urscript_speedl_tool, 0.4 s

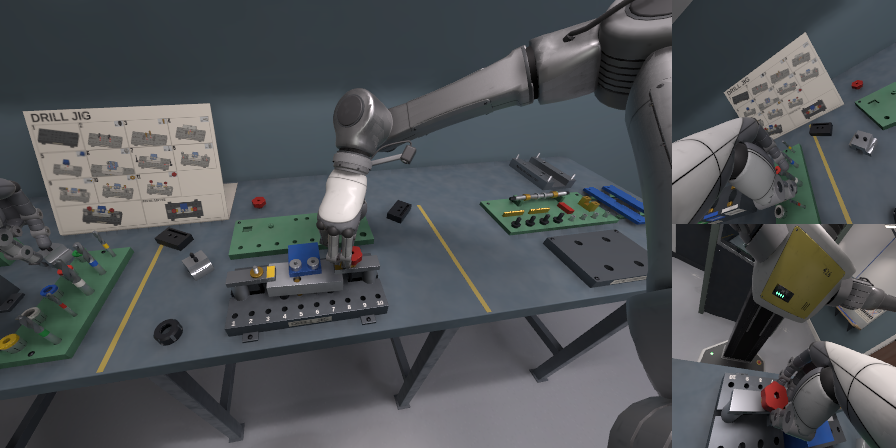R 19 352 321, 0 100 0, -35 0 -94, 21, tips 15 28 134, 26 71 135, 6 61 133, -11 47 60. L -436 273 258, 0 100 0, 38 0 -93, 6, tips 16 -34 134, 17 -67 135, 7 -47 80, -11 -43 71. Base. Head -9 41. Camera 465, 0 66 75, 100 0 0

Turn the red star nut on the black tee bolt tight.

speedl(in_tool([-0.007, -0.002, 0.000, 0.00, 0.00, 0.00]), a=5) # right
rq_move(242) # right
set_thumb([-0.002, 0.001, -0.002]) # right
set_index([0.000, -0.003, 0.000]) # right
set_middle([-0.001, 0.002, 0.002]) # right
set_ring([0.000, 0.000, 0.000]) # right
speedl(in_tool([0.000, 0.000, 0.000, 0.00, 0.00, 0.00]), a=5) # left
rq_move(239) # left
set_thumb([0.000, 0.000, 0.000]) # left
set_index([0.000, 0.000, 0.000]) # left
set_middle([0.000, 0.000, 0.000]) # left
set_ring([0.000, 0.000, 0.000]) # left
set_base([0.000, 0.000, 0.000])
set_head([0.00, 0.00])
